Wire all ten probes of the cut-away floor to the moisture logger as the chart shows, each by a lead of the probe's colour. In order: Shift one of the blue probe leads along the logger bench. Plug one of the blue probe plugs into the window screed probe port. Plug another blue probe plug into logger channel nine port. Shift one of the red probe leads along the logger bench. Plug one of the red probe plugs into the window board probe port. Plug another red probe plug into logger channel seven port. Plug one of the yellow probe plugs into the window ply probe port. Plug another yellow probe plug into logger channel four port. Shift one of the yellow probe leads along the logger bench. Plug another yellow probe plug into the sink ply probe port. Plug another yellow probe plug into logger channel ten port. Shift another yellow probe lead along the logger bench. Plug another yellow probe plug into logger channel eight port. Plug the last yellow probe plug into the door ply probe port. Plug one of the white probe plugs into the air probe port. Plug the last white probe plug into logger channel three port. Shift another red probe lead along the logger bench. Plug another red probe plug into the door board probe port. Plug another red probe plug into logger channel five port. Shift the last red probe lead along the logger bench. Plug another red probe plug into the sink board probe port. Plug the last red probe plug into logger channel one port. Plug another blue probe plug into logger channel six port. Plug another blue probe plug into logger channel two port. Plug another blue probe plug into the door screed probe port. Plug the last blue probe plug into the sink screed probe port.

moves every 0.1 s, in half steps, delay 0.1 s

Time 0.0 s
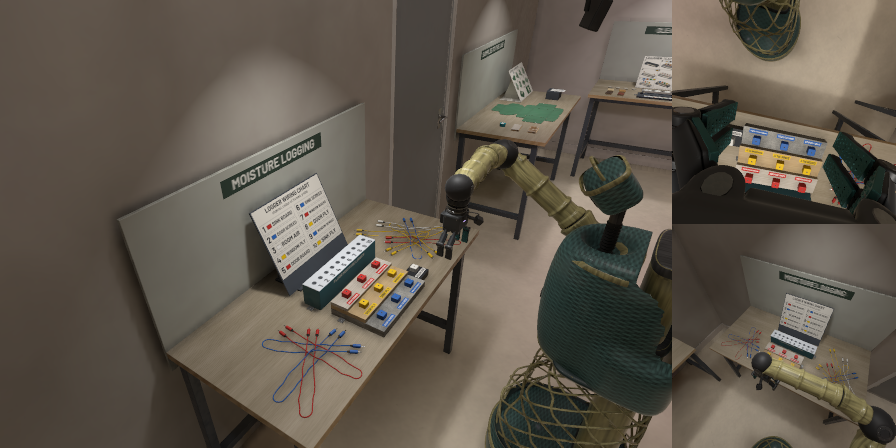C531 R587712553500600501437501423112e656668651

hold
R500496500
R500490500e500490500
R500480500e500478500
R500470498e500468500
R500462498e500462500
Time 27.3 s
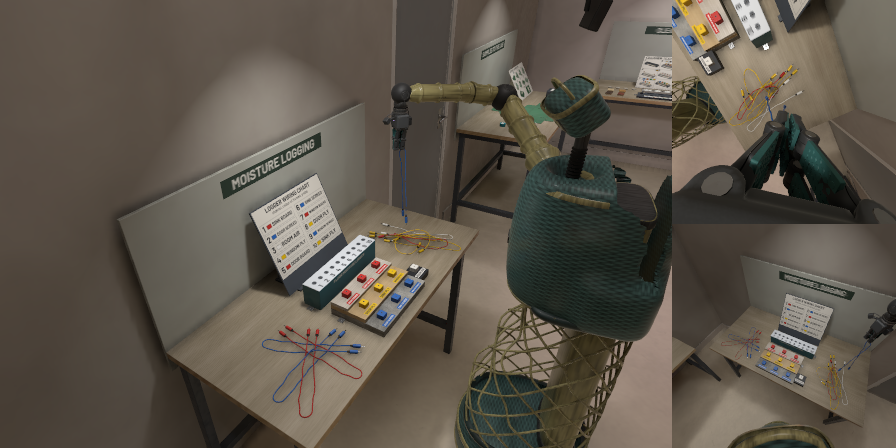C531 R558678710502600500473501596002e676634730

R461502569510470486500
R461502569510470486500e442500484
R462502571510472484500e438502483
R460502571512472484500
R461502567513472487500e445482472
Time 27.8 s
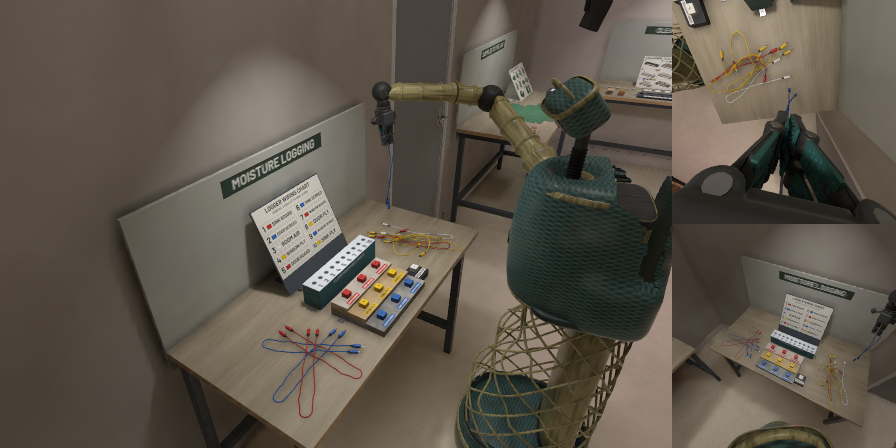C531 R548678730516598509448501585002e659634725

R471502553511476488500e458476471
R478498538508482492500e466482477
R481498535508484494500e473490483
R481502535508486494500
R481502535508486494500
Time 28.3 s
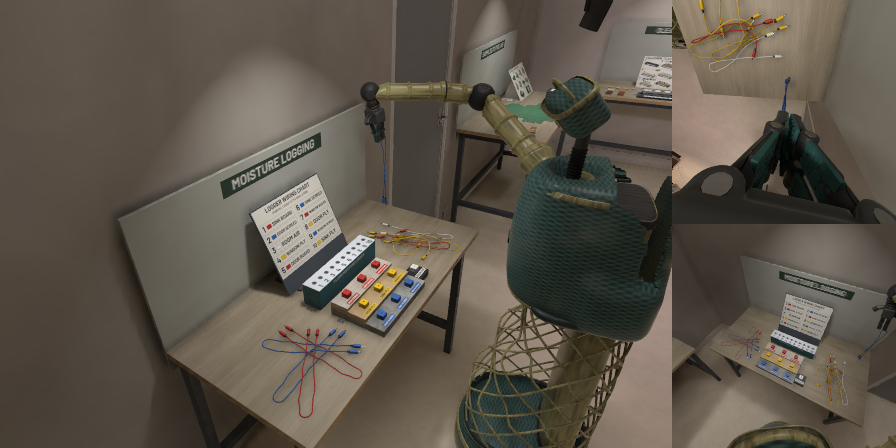C531 R542679743522596519433501575002e649630720

R485506529508486494500
R500526510
R515554487
R529574472499498504500
R540582464492500506500
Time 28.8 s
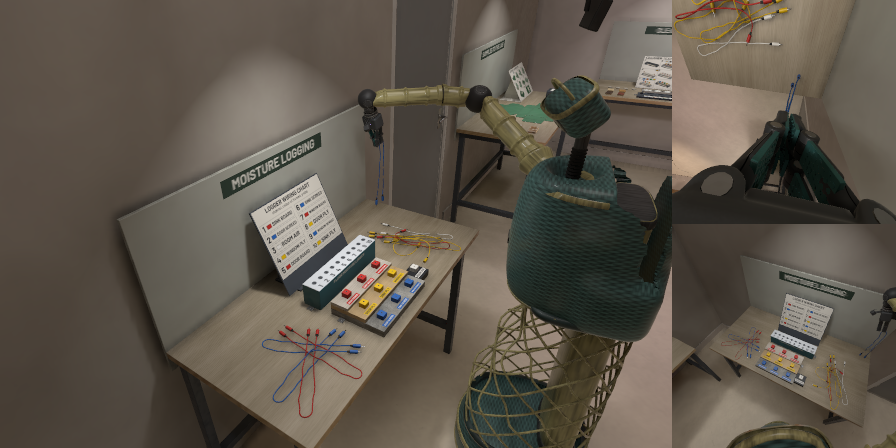C531 R543690744523595523428500570002e651634722

R547582458487500511500
R553578453485500513500
R555574450485502513500
R555572450487502511500
R555572450487500511500
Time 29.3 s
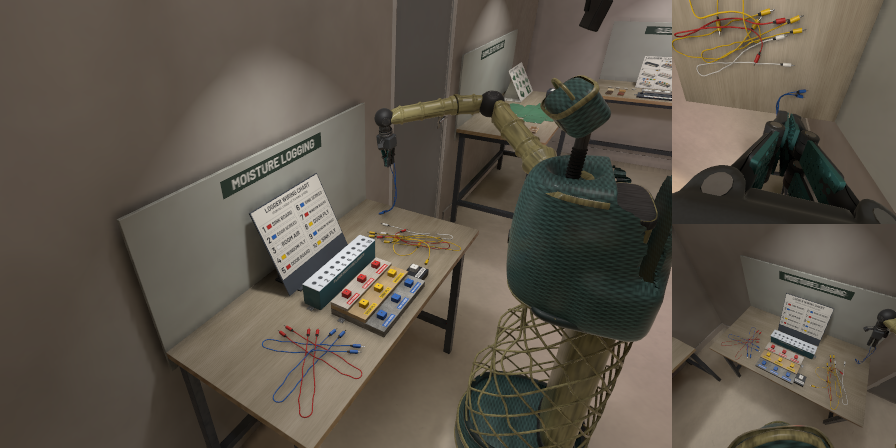C531 R557712731512598513429499570002e670643732

R555572450487500509500
R556572448487500509500
R554572447488500507500e560548523
R555572450490500508500
R555572452490502508500
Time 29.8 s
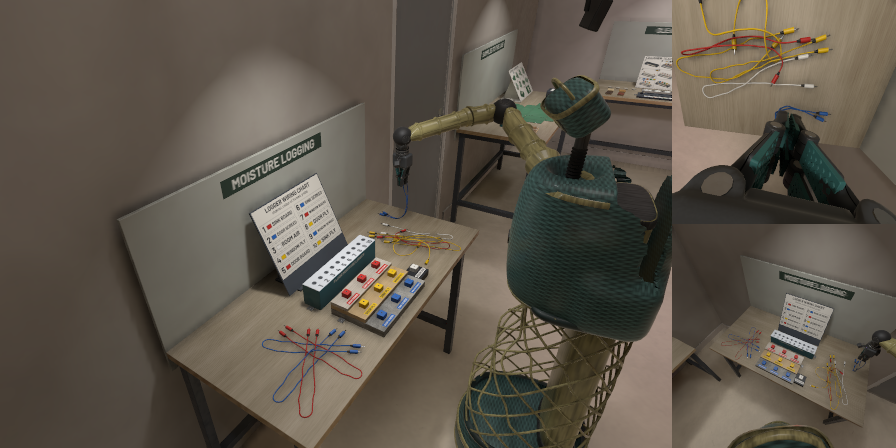C531 R572732717503600504428500570002e687655738

R555572450490502508500
R555572450492500506500
R556572448492500506500
R554572449492500506500
R553572451492500508500
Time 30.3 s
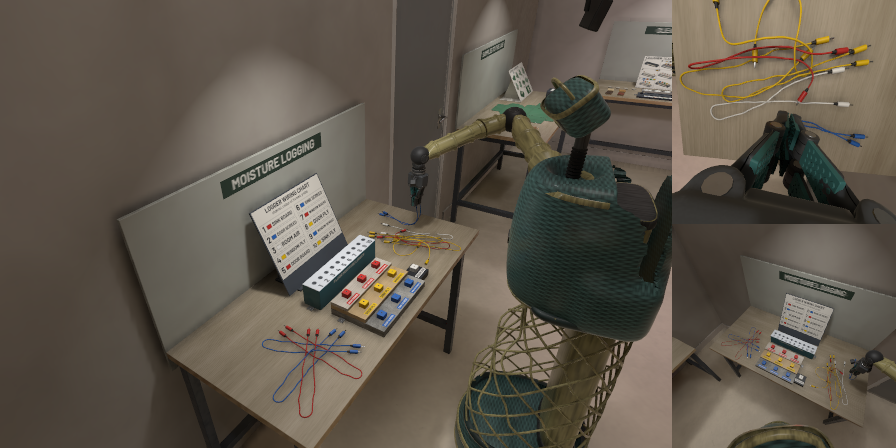C531 R587752703496600496429500570002e700666741

R555574452490500508500
R555574452489500510500
R553574453489500510500
R552572455490500508500
R547568458492500508500e542538498
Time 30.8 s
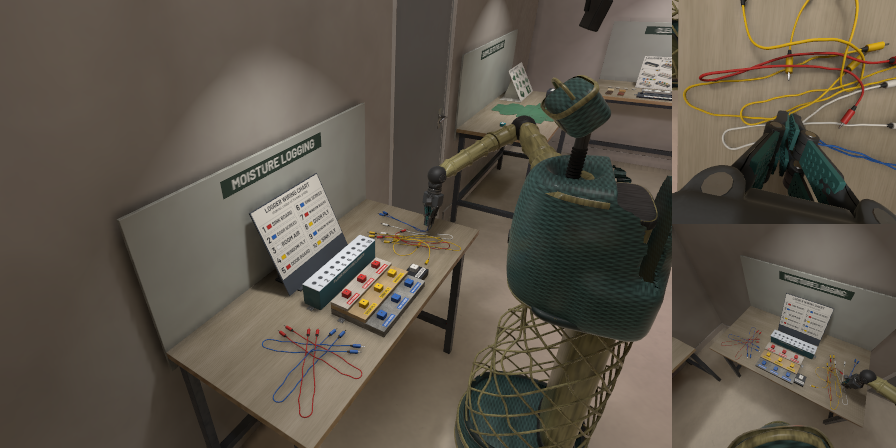C531 R601773690488598487429500570002e713677741

R537556466e527532498
R527542476498500501500
R513522487
hold
hold
